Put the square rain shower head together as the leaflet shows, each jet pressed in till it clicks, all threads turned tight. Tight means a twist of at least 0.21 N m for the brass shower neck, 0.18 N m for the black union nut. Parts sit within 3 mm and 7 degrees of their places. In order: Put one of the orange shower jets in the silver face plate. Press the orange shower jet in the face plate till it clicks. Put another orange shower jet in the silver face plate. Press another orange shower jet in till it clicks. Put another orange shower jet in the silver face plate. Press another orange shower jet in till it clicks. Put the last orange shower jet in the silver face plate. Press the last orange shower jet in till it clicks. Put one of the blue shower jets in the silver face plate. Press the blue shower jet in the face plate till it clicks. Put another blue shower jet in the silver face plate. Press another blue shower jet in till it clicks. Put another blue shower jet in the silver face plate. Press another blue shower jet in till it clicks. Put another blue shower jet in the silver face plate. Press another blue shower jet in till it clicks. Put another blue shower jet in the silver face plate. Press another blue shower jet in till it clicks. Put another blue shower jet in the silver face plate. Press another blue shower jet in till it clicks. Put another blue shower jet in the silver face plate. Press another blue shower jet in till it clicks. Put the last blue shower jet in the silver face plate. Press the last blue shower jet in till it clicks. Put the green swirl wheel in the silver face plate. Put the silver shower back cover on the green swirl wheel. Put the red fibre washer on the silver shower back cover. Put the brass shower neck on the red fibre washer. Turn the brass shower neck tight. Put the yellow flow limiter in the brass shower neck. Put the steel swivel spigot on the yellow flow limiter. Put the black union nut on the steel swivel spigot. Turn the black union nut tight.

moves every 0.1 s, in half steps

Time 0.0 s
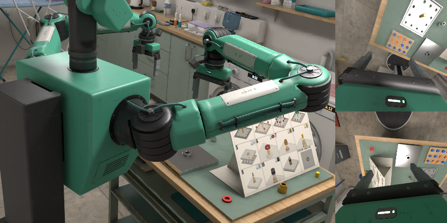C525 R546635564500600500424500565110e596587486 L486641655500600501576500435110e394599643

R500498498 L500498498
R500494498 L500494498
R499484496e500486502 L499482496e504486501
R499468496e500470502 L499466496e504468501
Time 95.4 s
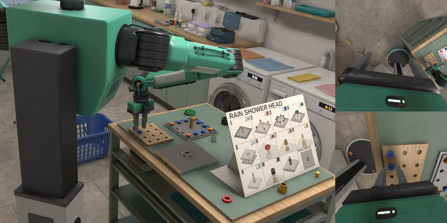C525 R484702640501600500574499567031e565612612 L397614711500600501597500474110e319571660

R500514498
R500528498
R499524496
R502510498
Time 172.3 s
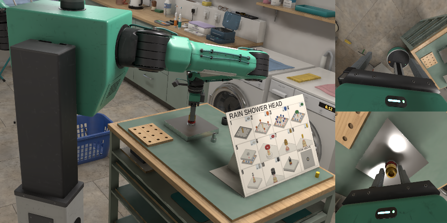C525 R542696663500600500496500600040e583605587 L398614711500600501597500474110e319571660

R500498498500386500500e496492511
R500498498500388500500
R500498498500388500500
R500498498500416500500
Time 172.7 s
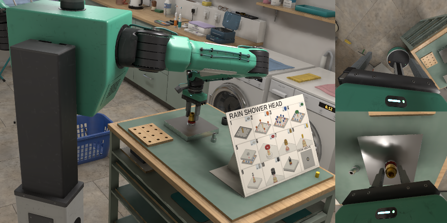C525 R541696663500600499423500564040e583604588 L398614711500600501597500474110e319571660

R500498498500460500500
hold
R500498498500500500485
hold
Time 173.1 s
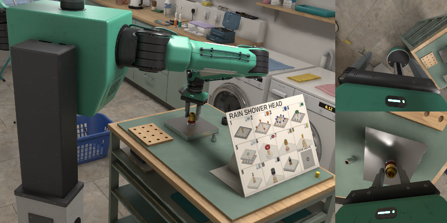C525 R542696663500600499413500550031e583604589 L398614711500600501597500474110e319571660

hold
hold
R500498498500500500492
R500498498500528500500e497498507
R500498498500574500500
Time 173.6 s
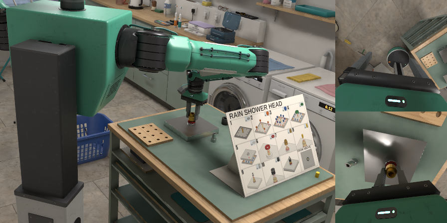C525 R542696663500600499422501562031e583603589 L398614711500600501597500474110e319571660

R500498498500604500500
R500498498500612500500
R500498498500612500500
R500498498500612500500e497508503
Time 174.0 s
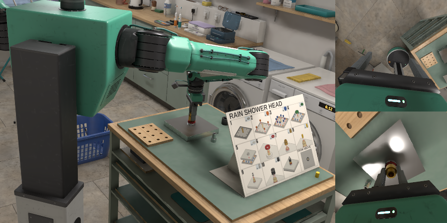C525 R542696663500600500491500600031e583605588 L398614711500600501597500474110e319571660

R500498498500612500500
R500498498500614500500
R499498496500612500500
R499498496500612500500e497510503
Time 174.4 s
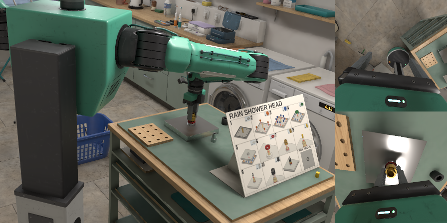C525 R542696663500600500567500574031e583607587 L398614711500600501597500474110e319571660

R499498496500612500500
R499498496500614500500
R499498496498614500500
R499498496498612500500e497508503
